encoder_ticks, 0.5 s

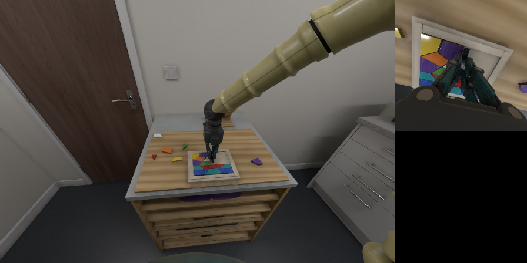R joints 147 14 31 120 -41 -44 47, 606 -62 71, 0 0 -100, 10 -100 0, 11. Torso joints 526. Base. Camera 138 1 531, 82 1 -58, 1 -100 0
3726,2207,2402,3412,1583,1543,2587,11,526,0,0,2048

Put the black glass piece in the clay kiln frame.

3718,2201,2397,3413,1579,1557,2590,7,526,0,0,2048
